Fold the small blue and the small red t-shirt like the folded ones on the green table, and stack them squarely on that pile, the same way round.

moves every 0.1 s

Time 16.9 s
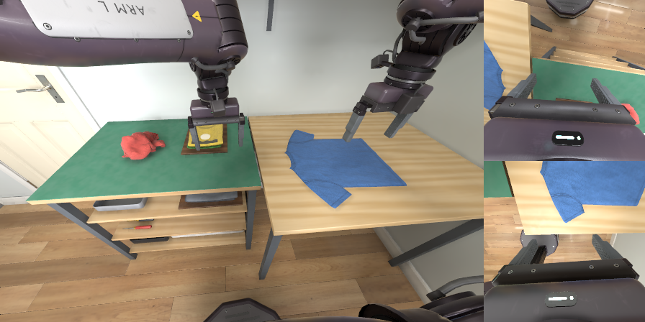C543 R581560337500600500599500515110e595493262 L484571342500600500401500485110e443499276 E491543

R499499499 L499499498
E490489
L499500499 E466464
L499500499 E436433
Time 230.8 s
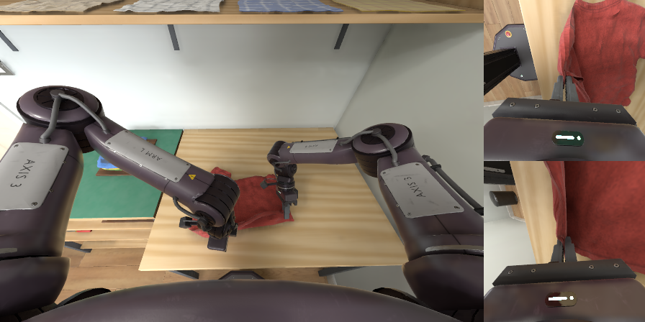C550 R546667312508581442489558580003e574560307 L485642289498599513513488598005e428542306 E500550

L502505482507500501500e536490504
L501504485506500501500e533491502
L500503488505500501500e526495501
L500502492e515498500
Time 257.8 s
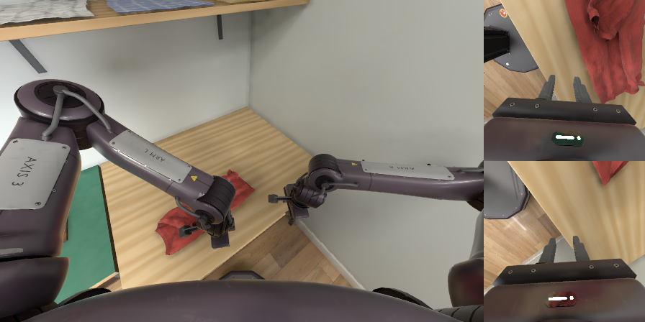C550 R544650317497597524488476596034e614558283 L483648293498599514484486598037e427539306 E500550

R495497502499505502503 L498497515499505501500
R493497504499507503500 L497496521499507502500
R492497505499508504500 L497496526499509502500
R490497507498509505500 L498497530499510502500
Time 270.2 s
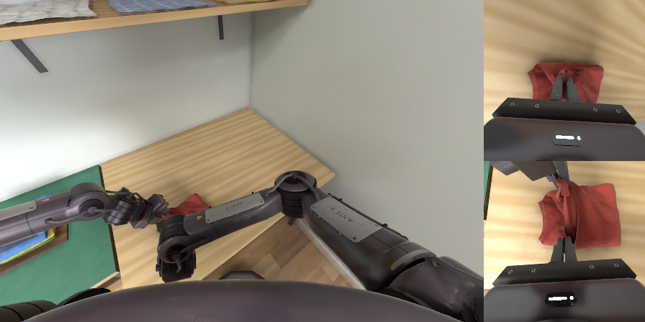C550 R446655288468584545574493567004e534586297 L426654312512593534570468564007e371553243 E500550

R490514489e496517489 L491513490502500499500
R492514491e498515490 L492513491501500499500
R494513493e500512492 L493512493
R496512494e500508494 L495512494
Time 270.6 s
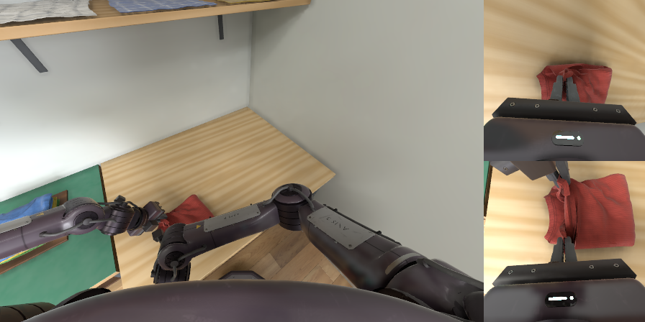C550 R442661285468584545574493567004e533593292 L422660309513593535570466563007e370554237 E500550

R498511496e500505496 L497510495
R499506497 L499505497
hold
R501499499
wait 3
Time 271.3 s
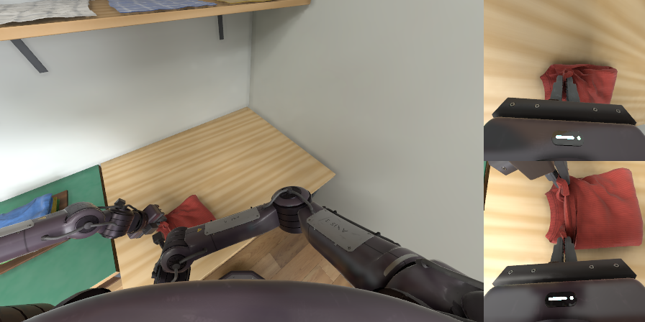C550 R442664284468583545574493567004e533595291 L422663308513593535570466563007e370554237 E500550

hold
L502499500
hold
hold
hold
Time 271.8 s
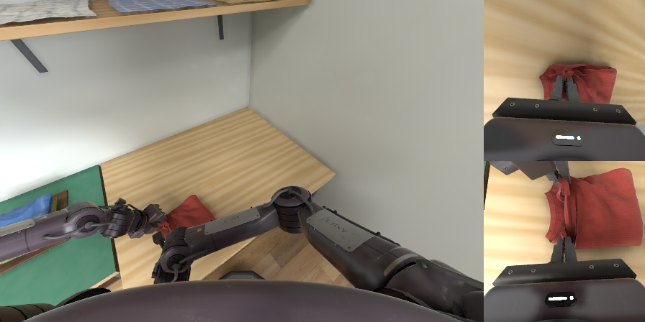C550 R442664284468583545574493567004e533595291 L422662308513593535570466563007e370554238 E500550

R500500498498500501500 L499501497
R499501497497500503510 L497502496500500499505
R498501497497500503506 L496501495
R497500496498499503514 L497499496501500500510
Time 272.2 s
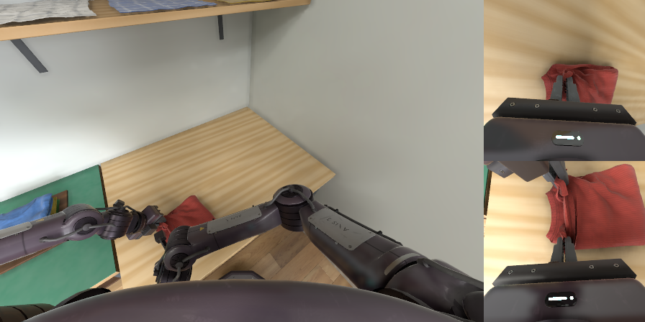C550 R441665283465584542574497567004e534594292 L421663307514593535569466563007e370554236 E500550

R497499495498499503500 L497499496
R498499495498500503519 L497499496500500500510
R498499496498501503500 L497499496
R497499497498500502524 L497499496500500501509
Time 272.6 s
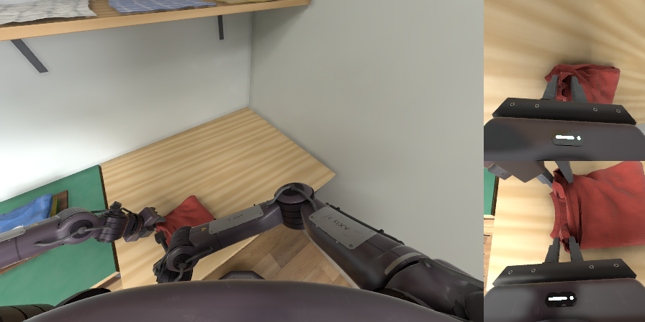C550 R439664282462584539574503567025e535593292 L419663305514592536569465563026e370555233 E500550

R497499496498500502500 L498499496e499498498
R497499496497500503500 L497498495e499497498
R496500495496500503500 L495499493e500497495
R495500493496500503500 L494500492499500501500e500498495
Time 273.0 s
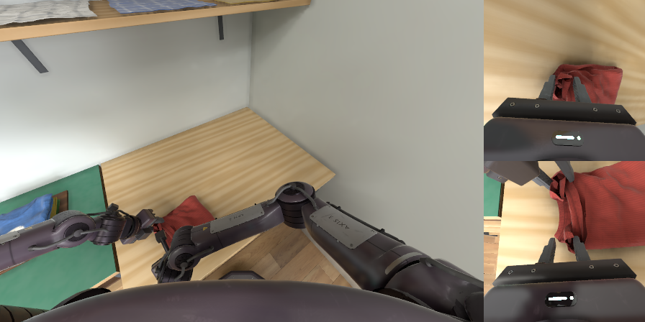C550 R438665280459584536574507567035e535593293 L417663304513593535570466563035e370554231 E500550

R494499492496500503500 L493499492
R493499492496499503500 L492499492499500501500
R493499493495499503500 L492500491
R495498493495500503500 L493499492499500501500
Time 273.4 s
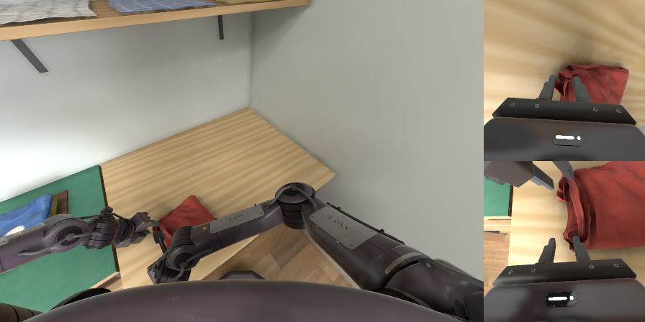C550 R434664277455584529573516567035e535593293 L413663300512593534570468564035e371552227 E500550

R499492496496500502500 L496492495497500503500
R501485498497500502500e503497503 L499485499496500504500
R503482498497499502500 L500482501496500504500
R503481499497499501500 L500482500495500503500
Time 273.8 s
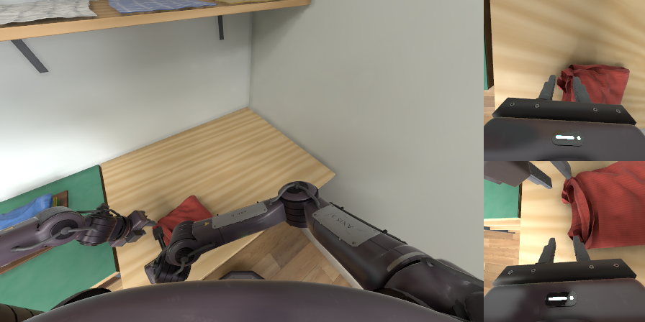C550 R434659276452584524572522566035e538593294 L412658299507595529571475565035e371552226 E500550

R503481499497500501500 L499482499495500503500
R502481498497500501500 L499482499495501504500
R503481498497500501500 L500481500496501504500
R503483499497499501500 L500483500496500504500
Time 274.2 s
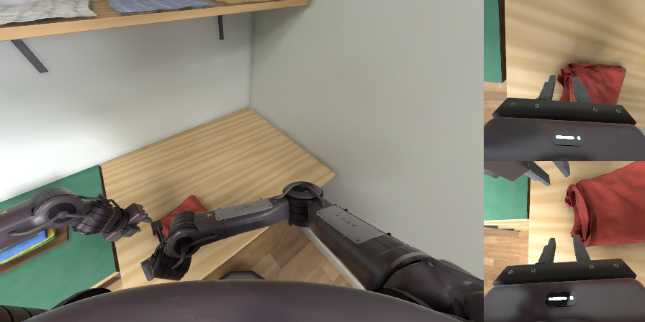C550 R435651276451585520571526565035e540594294 L411650299503597522573483566035e370552228 E500550

R502490499 L500489499
R501497499500500500500
hold
hold
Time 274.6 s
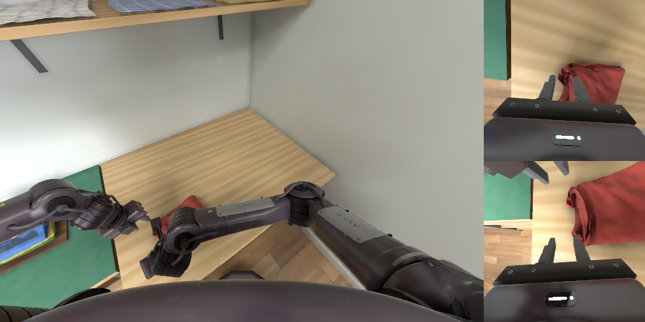C550 R435649276450585518571528565035e540594294 L411648299501598520573486567035e370552229 E500550

R501499499
hold
hold
R510496500e505497504 L506498501500500499494
R518492500500500500503e511497505 L512497503500500497486
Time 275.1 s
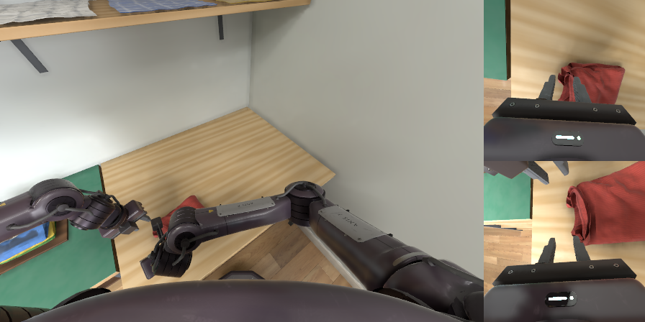C550 R437648276450585518571528565035e541593295 L412648300501598520573485567035e370552230 E500550

R523490501499500499500e515498505 L515497505500501497500
R525490502499500499505 L516497505501501497477
R526491503 L517498505501500496500
R528491503 L518498503500500496488
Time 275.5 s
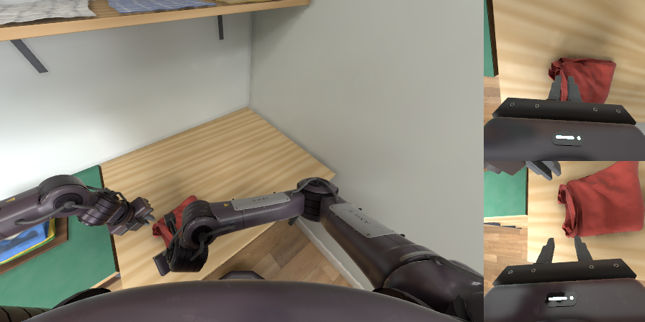C550 R447644277451585517571528565040e549593296 L418647302507598521573481566012e370553234 E500550

R529491505499499499500 L519498503501500496500
R529492509499499499504 L519499503501501495500
R528495512499500499500 L520500501501501495500
R527496514499500500504e530492503 L521501501501501496500
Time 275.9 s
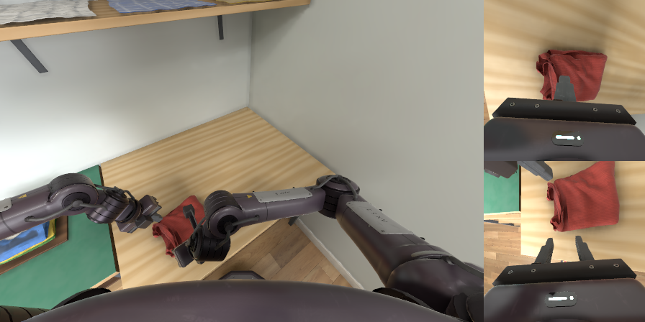C550 R458641280452586516571528565044e561592298 L425647304513597521572476565000e370553237 E500550

R527498516497499501500 L523503499501501496500
R527499518495499502503 L524506498501500495500
R527499520494499503500 L523508497501500496500
R526500520494499503503 L521509497501501496500
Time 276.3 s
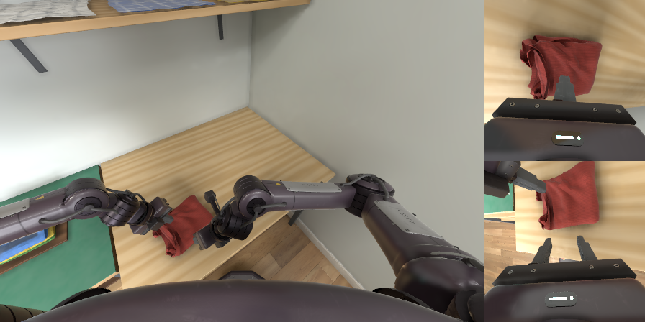C550 R469640288450586511570533564051e579589296 L435649303520595522571470564000e370554242 E500550

R525500519495499502500 L517510496501501496500
R523500518495499502500 L511511495501501496500
R520500518495500503500 L507511494501500497500
R518500517494500504505 L505512494501500498500
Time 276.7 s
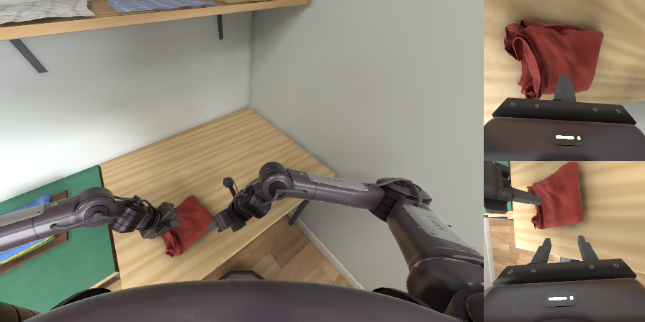C550 R480640298446584502567542561054e592586291 L441654302526594524569465563000e370555244 E500550

R515502518494499504500 L503513494501500499500
R510504519495499504500 L502513495501500499500
R507505519495499503500 L500513495501500499500
R505505517495499503500 L499511495501500499500
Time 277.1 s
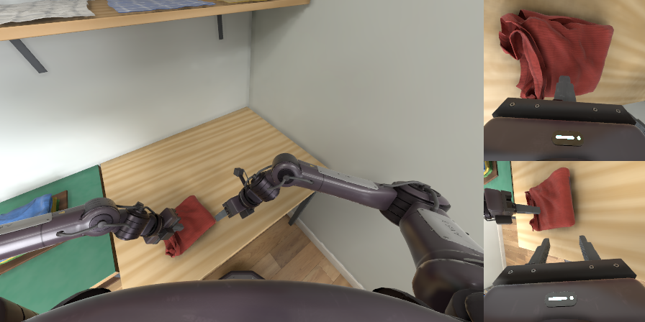C550 R485642307441581494564551558059e596586289 L442661300527593525569463563000e370556244 E500550

R503502509 L499506497
hold
hold
R501500499
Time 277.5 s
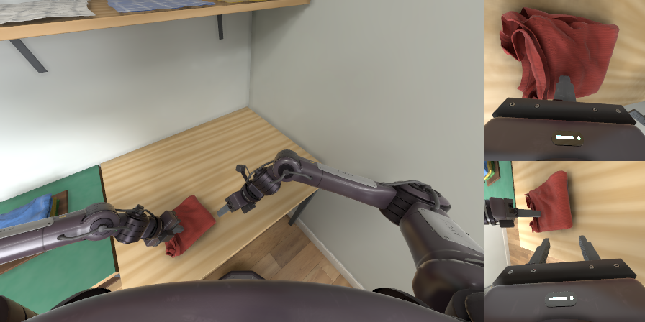C550 R486642309440580492563553557059e596586288 L442662299528593525568463563000e370557244 E500550

hold
L498500497
L494502493
L492502491
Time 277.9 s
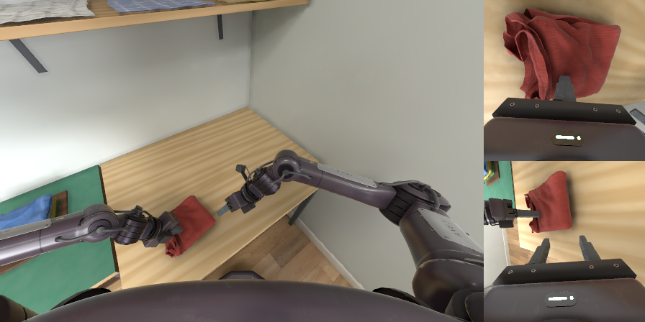C550 R485643309440580492563553557059e596586288 L440663298528593525568463563000e370556242 E500550

L492502491
L492502490
L490503489
L490503489
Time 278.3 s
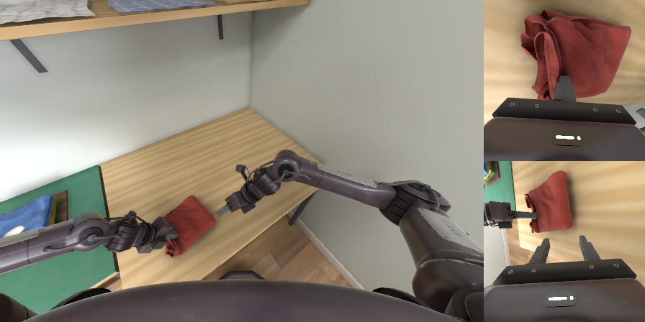C550 R485643309440580492563553557059e596586289 L437664294528593525568463563000e370555237 E500550

L489503490
L490502489
L490501489
L490500490
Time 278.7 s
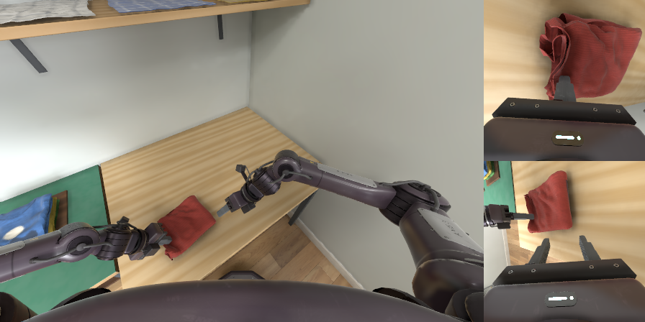C550 R486643309440580492563553557059e596586289 L432665290528593525568463563000e370553231 E500550

L491499491
L493498491
L494496493500500501510e501498487
Re500497502 L495489497498500502507
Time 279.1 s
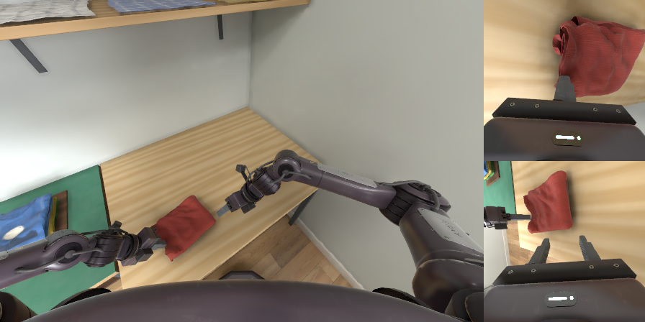C550 R486642309440580492563553557059e596586289 L427664286527593525569463563000e370550226 E500550

L496482501496500504509
L496478504495500506500
L496476504494500506503
L496476504495500506500
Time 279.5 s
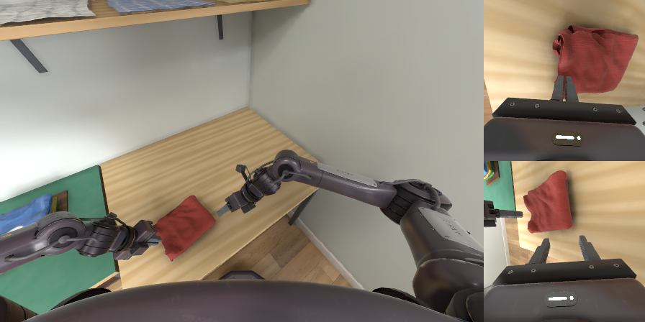C550 R486643309440580492563553557059e597585289 L425656288521596518571472565004e370550225 E500550

L496479503496500506500
L497487501497500504500
hold
hold
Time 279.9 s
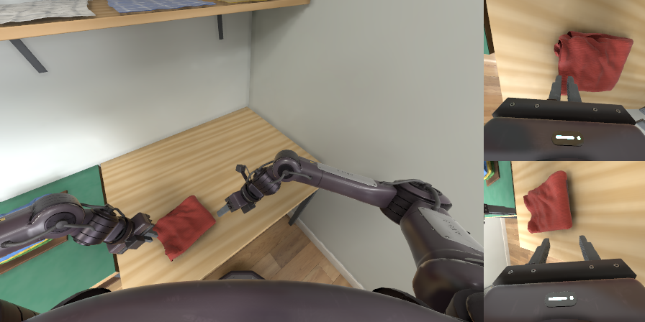C550 R485643309440580492563553557059e596585289 L423650288515598514572479566011e370551227 E500550

hold
hold
hold
B503497500
B512488500
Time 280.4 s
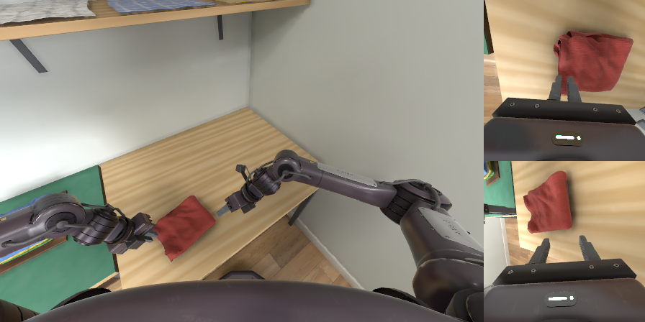C550 R486642310440580492563553557059e597585289 L424650289515598514572479566011e370551227 E500550

B523477500
B531468500
B534465499
B530469499
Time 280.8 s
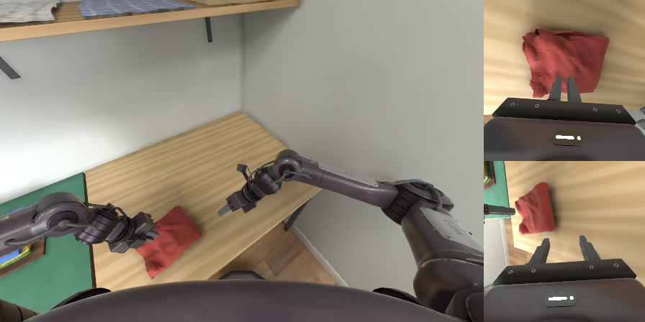C550 R486643310440580492563553557059e597585289 L424650289515598514572480566011e370551228 E500550

B521479500
B509491501
hold
hold
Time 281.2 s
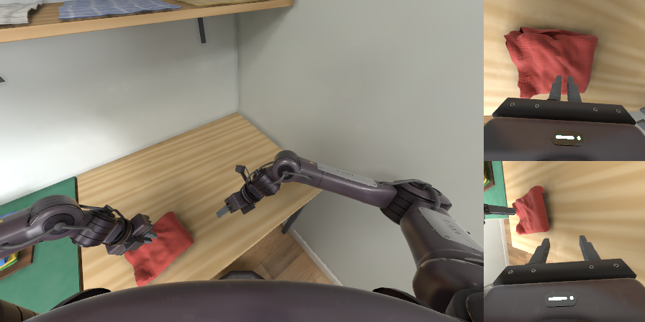C550 R485642308440580492562553557059e595585288 L423650287515598514572480566011e369550224 E500550

hold
hold
hold
hold
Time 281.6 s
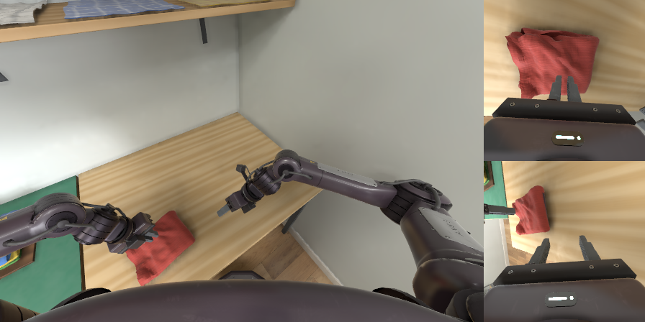C550 R486643309440580492563553557059e596585288 L424650289515598514572480566011e370551227 E500550

hold
hold
hold
R498500498 L502499503499500501503
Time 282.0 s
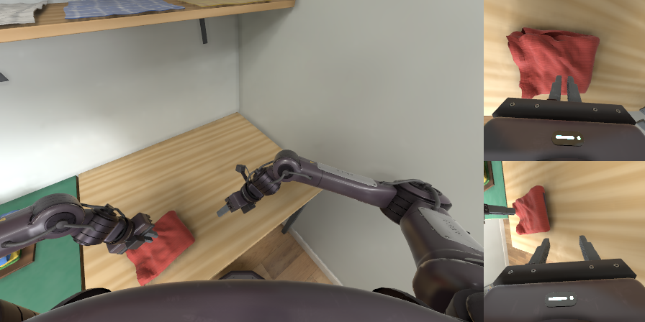C550 R485642309440580492563553557059e597585289 L424650289515598514572480566011e370551227 E500550

R496500498499500501503 L503499507498500503505
R494501497 L504499510497500504500
R493500496499500500500 L504499510496500505509
R491500495499499500500 L503498511496499505500
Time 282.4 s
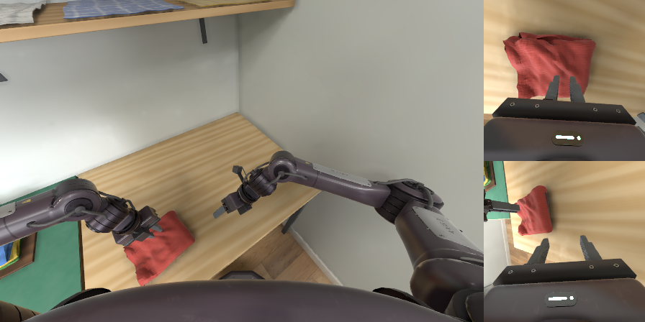C550 R482643308440579490562554556062e594586290 L425650293509599509573488567020e370553237 E500550

R490501495499499501500 L503498511496499506504
R490502494498500501500 L504498512496500506500
R490502494498500501500 L505498513495500506506
R489502494498499501500 L505498513494500507500
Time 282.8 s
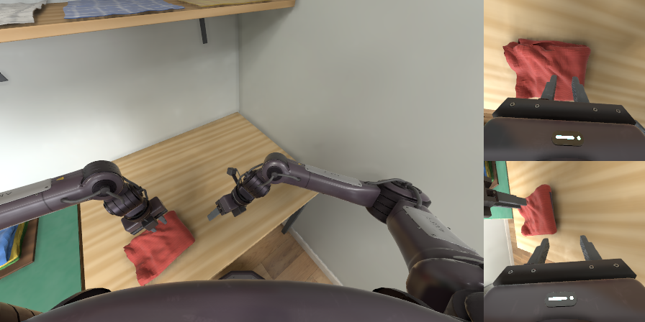C550 R477644306439578488561557555062e591588291 L426649299500600501573499568030e372556252 E500550

R487503493 L505498513494500508505
R487503493498500501500 L505498513494500508500e518500543
R487503493498500502503 L505499513494499508506e520496542
R487504493498499502500 L504498512494499509500e524493542
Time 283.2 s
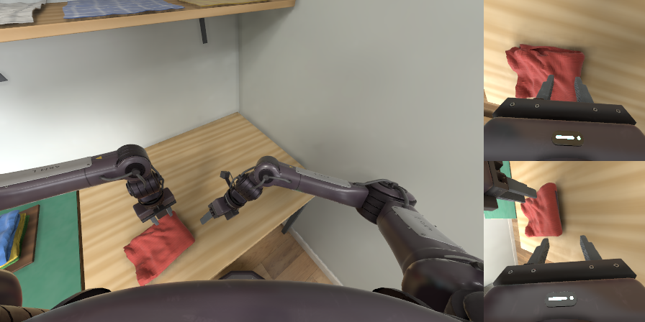C550 R471646303438577485559559554062e586590292 L428649305488599492572514568041e379556270 E500550

R486504493498499501500 L504498511494500509506e527488541
R485504493498499501500 L504498511493500509500e529482539
R486505493498499501503 L503498510493500509506e533481537
R486505492498499501500 L503497509493500509500e534483533
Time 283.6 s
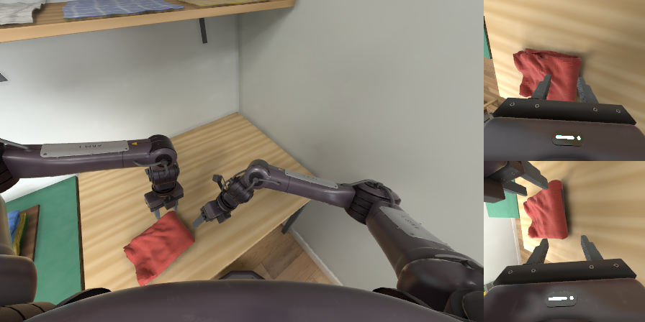C550 R464648300437575481558562553065e580593293 L429649310474595481569531565053e391549286 E500550

R485506492498499501500 L504497507493500509505e534487529
R484507492498498502500 L504498505494499509500e536489526
R484506492498498502500 L503498505494499508506e537489523
R486507493498498501500 L503498504494500508500e536492520
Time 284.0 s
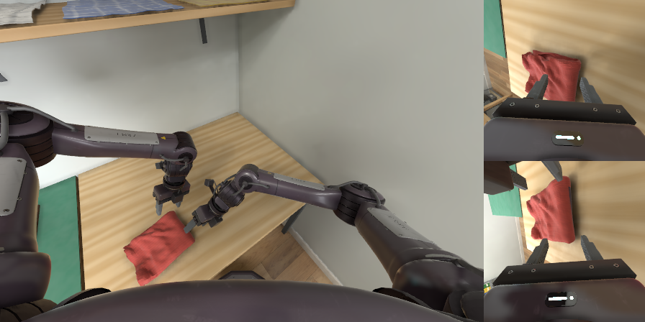C550 R457651297436573477555565552065e573595293 L430648313464589473564545563064e406543298 E500550

R487508493498499501500 L503499502494500508500e538494518
R489508494499499501500 L503502501493500508500
R491508494499498501500 L503505501493500507500e536507514
R494508495498498501500 L502511500494500506500e535510512
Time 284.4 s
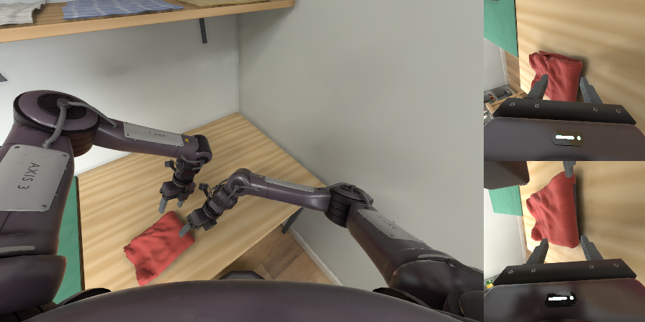C550 R451656295436572473553567552065e568597293 L431650314453580463557560557064e422543305 E500550

R496508496 L502515500495500506500e532514510
R497509497500500501500 L501516499495500506500e530519508
R498509496 L501516498495500505500e528519506
R499508497e497503500 L500514497e521513503
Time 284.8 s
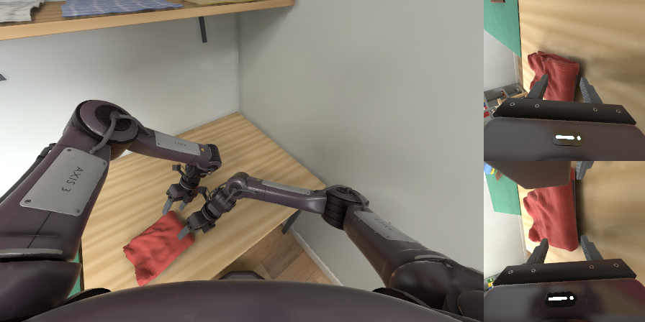C550 R450658294435571472552568552065e566598292 L431656314447574457552568552064e435549308 E500550

R499507498 L499513497e513507502
R499507499500500500500 L498513497e509507502
R500508497 L498512496e505511501
R501503499e499502500 L499506498e503508500
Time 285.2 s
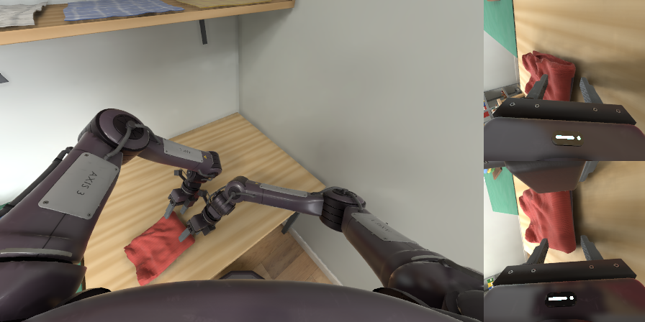C550 R450664293435571472552568551065e564599291 L430663313447573457552568552064e438554308 E500550

R501500500
hold
hold
R499500497 L499501497
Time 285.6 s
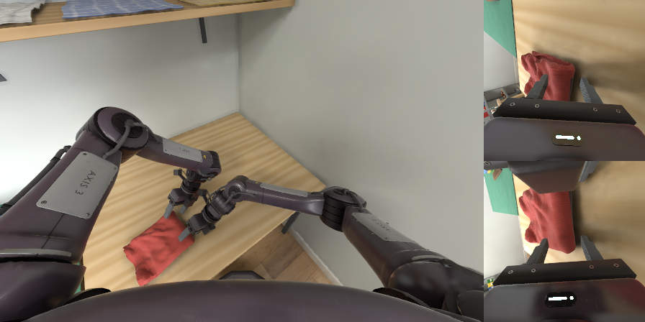C550 R450663293435571472552568552065e565599291 L430663313447573457552568552064e438553308 E500550

R497501496 L497502496
R496501495 L495501495
R495501494 L495500494
R494500493 L494499493
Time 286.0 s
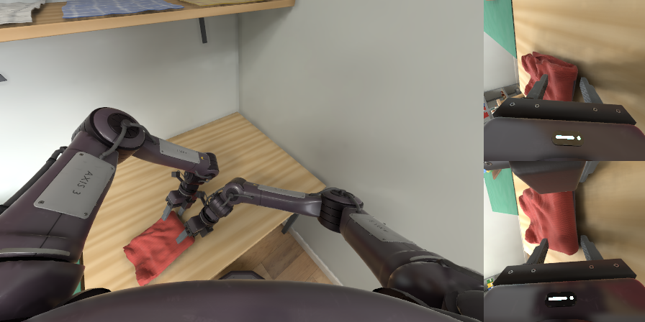C550 R447663291435571472552568552065e563600291 L428664311447573457552568552064e436553308 E500550

R494499493 L494499493
R495499493 L494499493
R495500494 L495499493
R495500494 L496499494
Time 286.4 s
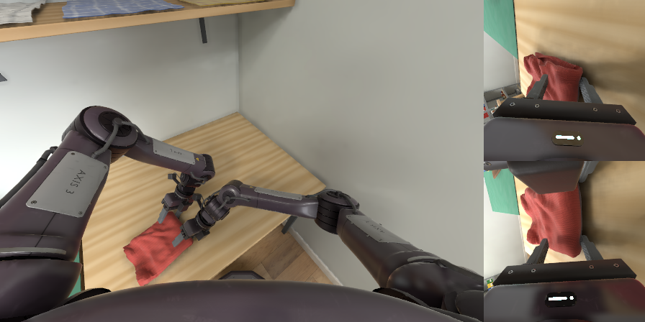C550 R445663289435571472552568552065e561601290 L425663309447573457552568552064e433552308 E500550

R497499495 L497499495
R499499497 L498499497
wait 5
R501500500
hold
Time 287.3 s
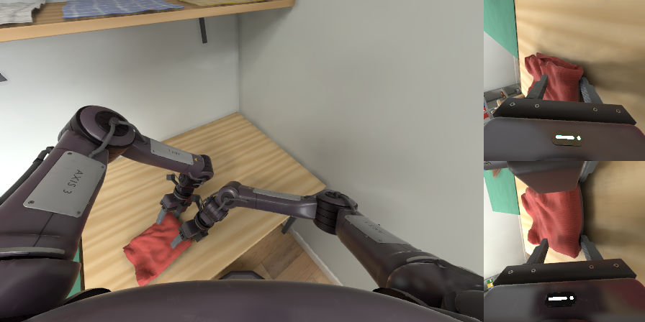C550 R444664288435571472552568552065e560601290 L424663308447573457552568552064e431552308 E500550

hold
R501499499
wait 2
R501500499500500500491 L501500499500500501492
R501500500500500500483 L501500500500500501484
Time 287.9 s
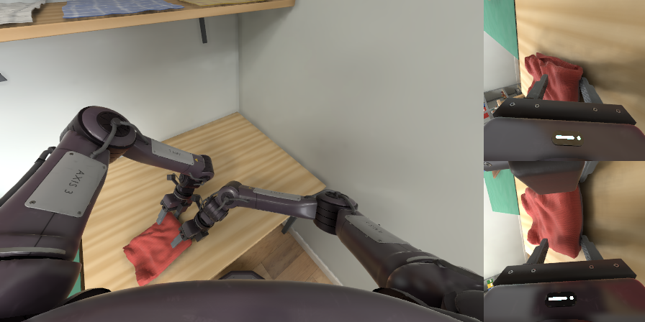C550 R444664288435571472552568551065e561601290 L424664308447573457552568552064e432552308 E500550

R502501500 L502500500500500500500
R502501501500500500476 L502501500500500500476
R502501501 L502501500
R502500500500500500486 L502501500500500500482
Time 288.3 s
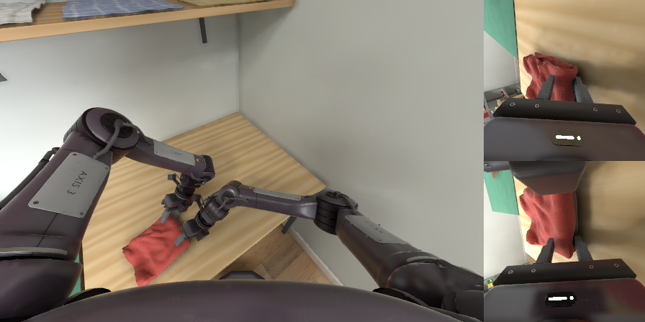C550 R445664289435571472552568551034e561601290 L425664309447573457551568552034e433553308 E500550

R502501500
R502501500500500501490 L502500500500500500490
R502501500500500501490 L502501501500500500490
R502501500501500500490 L502501500500500500490
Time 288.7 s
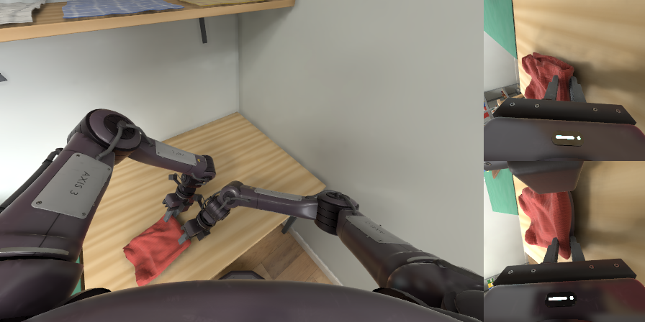C550 R445665290435570472552568551022e561601290 L425665309447573457552568552023e434554308 E500550

R502501500501500500490 L502501500500500500490
R502501500500500500490 L502501500500500500490
R502501500 L502501500
R502501501 L502501501
